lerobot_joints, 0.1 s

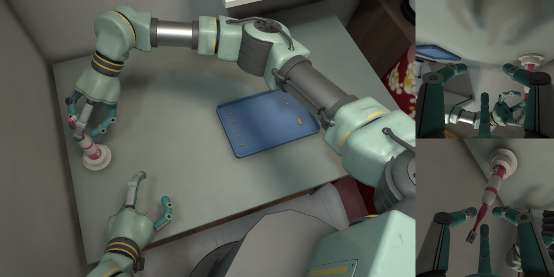R joints 71 34 -69 69 -92 80 7, 617 -110 981, 7 71 -70, -100 9 0, 34, tips 0 -25 146, 21 12 146, -22 12 146. L joints 18 7 -31 123 70 -96 -38, 430 -73 928, 33 -76 -56, 55 64 -54, 74, tips 0 45 146, 39 -23 147, -39 -22 147. Torso joints 407. Camera 238 26 1616, 19 -38 -91, -86 -52 4
{"right_j1.pos": 71.4, "right_j2.pos": 34.2, "right_j3.pos": -69.1, "right_j4.pos": 69.2, "right_j5.pos": -92.2, "right_j6.pos": 79.5, "right_j7.pos": 7.3, "right_grip.pos": 24, "right_thumb_x.pos": 0.0, "right_thumb_y.pos": -25.0, "right_thumb_z.pos": 146.3, "right_index_x.pos": 21.5, "right_index_y.pos": 12.1, "right_index_z.pos": 146.1, "right_middle_x.pos": -21.8, "right_middle_y.pos": 12.0, "right_middle_z.pos": 146.4, "left_j1.pos": 17.7, "left_j2.pos": 7.4, "left_j3.pos": -30.5, "left_j4.pos": 123.1, "left_j5.pos": 69.7, "left_j6.pos": -96.0, "left_j7.pos": -38.0, "left_grip.pos": 52, "left_thumb_x.pos": 0.0, "left_thumb_y.pos": 45.2, "left_thumb_z.pos": 146.5, "left_index_x.pos": 39.0, "left_index_y.pos": -22.7, "left_index_z.pos": 146.7, "left_middle_x.pos": -38.9, "left_middle_y.pos": -22.2, "left_middle_z.pos": 146.6, "t1.pos": 407.1}

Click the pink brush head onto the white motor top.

{"right_j1.pos": 78.8, "right_j2.pos": 31.5, "right_j3.pos": -77.1, "right_j4.pos": 70.6, "right_j5.pos": -100.8, "right_j6.pos": 84.0, "right_j7.pos": 15.1, "right_grip.pos": 24, "right_thumb_x.pos": 0.0, "right_thumb_y.pos": -25.7, "right_thumb_z.pos": 146.2, "right_index_x.pos": 21.6, "right_index_y.pos": 12.1, "right_index_z.pos": 146.0, "right_middle_x.pos": -21.9, "right_middle_y.pos": 12.1, "right_middle_z.pos": 146.4, "left_j1.pos": 17.7, "left_j2.pos": 7.4, "left_j3.pos": -30.5, "left_j4.pos": 123.1, "left_j5.pos": 69.7, "left_j6.pos": -96.0, "left_j7.pos": -38.0, "left_grip.pos": 52, "left_thumb_x.pos": 0.0, "left_thumb_y.pos": 45.0, "left_thumb_z.pos": 146.5, "left_index_x.pos": 38.8, "left_index_y.pos": -22.9, "left_index_z.pos": 146.7, "left_middle_x.pos": -38.7, "left_middle_y.pos": -22.0, "left_middle_z.pos": 146.2, "t1.pos": 407.1}
